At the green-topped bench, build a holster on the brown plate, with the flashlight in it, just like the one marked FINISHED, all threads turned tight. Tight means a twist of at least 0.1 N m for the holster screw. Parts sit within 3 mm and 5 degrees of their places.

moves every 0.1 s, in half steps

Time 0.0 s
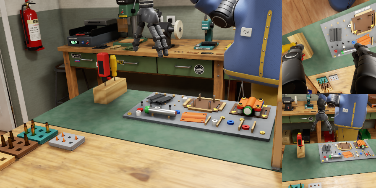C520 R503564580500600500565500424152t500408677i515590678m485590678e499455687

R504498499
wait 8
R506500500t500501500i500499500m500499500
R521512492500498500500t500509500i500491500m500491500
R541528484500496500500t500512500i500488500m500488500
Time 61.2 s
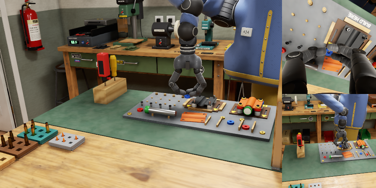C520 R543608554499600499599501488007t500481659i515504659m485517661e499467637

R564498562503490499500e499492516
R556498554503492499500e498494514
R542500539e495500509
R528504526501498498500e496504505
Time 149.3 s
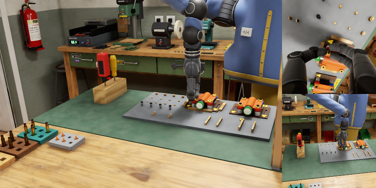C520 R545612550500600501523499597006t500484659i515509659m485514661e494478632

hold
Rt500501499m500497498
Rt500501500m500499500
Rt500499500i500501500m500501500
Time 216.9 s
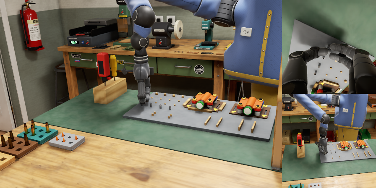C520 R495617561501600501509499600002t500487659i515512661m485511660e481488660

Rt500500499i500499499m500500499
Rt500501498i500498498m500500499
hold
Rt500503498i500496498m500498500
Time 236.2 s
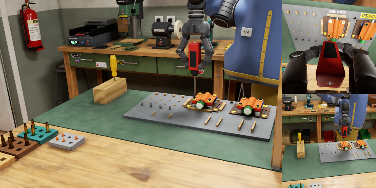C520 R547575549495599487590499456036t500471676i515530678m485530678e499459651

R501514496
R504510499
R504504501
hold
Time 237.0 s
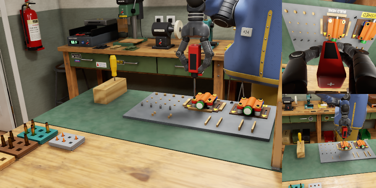C520 R547577549495599487590499456036t500472676i515530678m485530678e499461649

hold
hold
R504506501
hold
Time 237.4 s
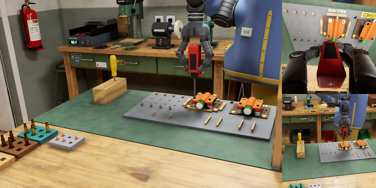C520 R547577549495599487590499456036t500472676i515530678m485530678e499461649

hold
hold
hold
hold
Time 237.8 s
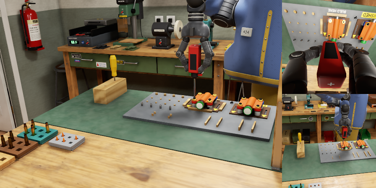C520 R547577549495599487590499456036t500472676i515530678m485530678e499461649

hold
R504506501
hold
hold
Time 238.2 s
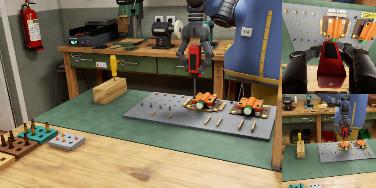C520 R547578549495599487590499456036t500472676i515530678m485530678e499461649

R502506501
hold
hold
hold
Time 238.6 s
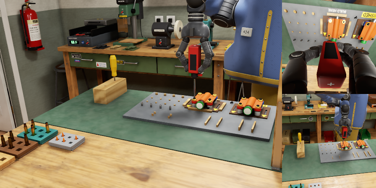C520 R547578549495599487590499456036t500472676i515530678m485530678e498461649

R504506501
hold
hold
hold
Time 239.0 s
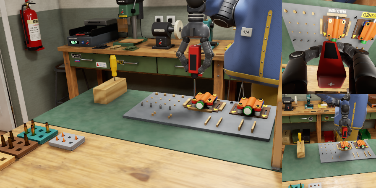C520 R547578549495599487590499456036t500472676i515530678m485530678e498461649

R502506501
hold
hold
R504506501
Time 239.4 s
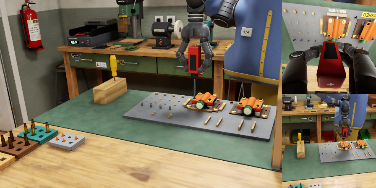C520 R547578549495599487590499456036t500472676i515530678m485530678e498461649

hold
hold
hold
hold
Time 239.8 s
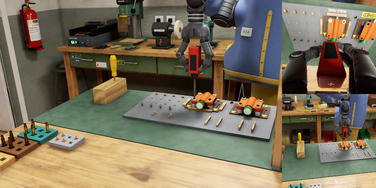C520 R547578549495599487590499456036t500472676i515530678m485530678e498461649

hold
hold
hold
hold
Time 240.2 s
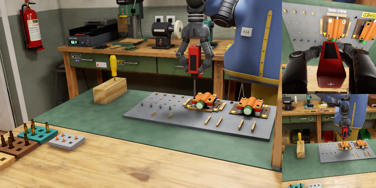C520 R547578549495599487590499456036t500472676i515530678m485530678e498461649

hold
hold
hold
R504506501
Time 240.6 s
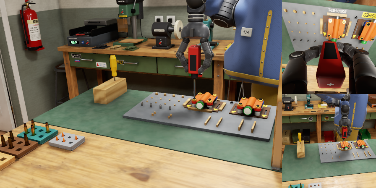C520 R547578548495599487590499457036t500471676i515529677m485530678e498461649

hold
hold
hold
hold
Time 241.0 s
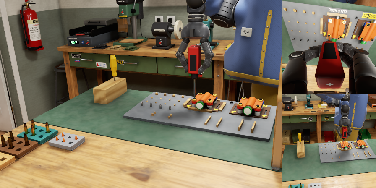C520 R547578548495599487591499458036t500471676i515529677m485530678e498461649

R505502506498500499500
R504498508496494501500e494502519
R504496508497488501500
R503494503500486500500
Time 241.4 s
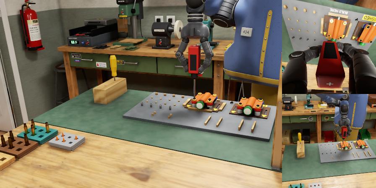C520 R547578549496599485593499464036t500471676i515530678m485530678e498461652

R503490499
R505484497
R514474494
R529468488
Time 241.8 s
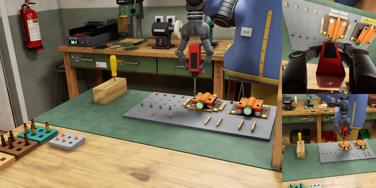C520 R548575549496599485594498467036t500471676i515530678m485530678e498460652

R550476474e521484467
R564490464e525486447
R555502467e518496449
R538506479e507504466
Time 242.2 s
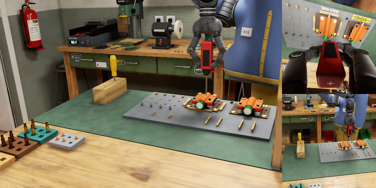C520 R559573542496599485594499467036t500471676i515530678m485530678e504456642

R519504492e500506487
hold
Rt500520494m500482495
hold
